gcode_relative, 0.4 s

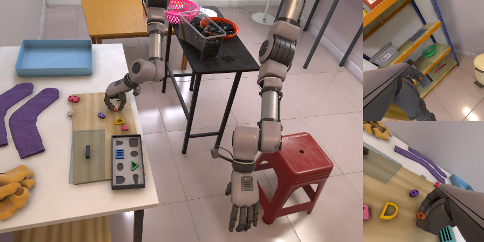R 102 -396 24, 0 0 -100, -13 -99 -1, 14, tips 15 32 125, 22 62 125, 5 60 125, -11 40 62, -27 38 57. L 622 -23 104, 0 0 -100, -100 0 0, 96, tips 15 12 123, 26 -105 124, 5 -106 125, -16 -106 122, -40 -102 103. Base. Camera 1082 -308 916, -71 14 -69, 8 99 12

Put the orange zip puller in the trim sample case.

T1 G91 G1 X29.1 Y7.3 Z37.1 A0.1 B0.0 C16.7 S0.0
